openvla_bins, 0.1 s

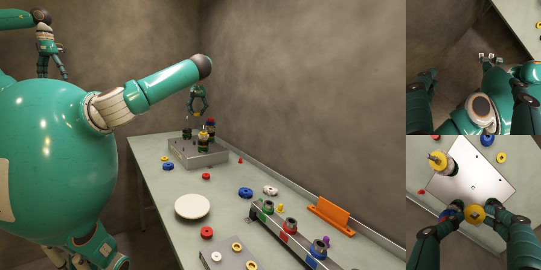R -30 -124 1087, -4 94 33, -95 -14 29, 31, tips 0 -23 145, 12 26 146, -12 24 146. L -675 -267 888, -3 94 33, 94 14 -32, 126, tips 0 75 145, 12 -74 147, -12 -74 147. Base. Camera 489, 3 -94 -33

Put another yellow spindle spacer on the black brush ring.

115 123 141 127 127 128 34 128 128 128 128 128 128 128 128 128 128 128 128 128 128 128 255 128 128 128 128 128 128 128 128 128 128 128 128
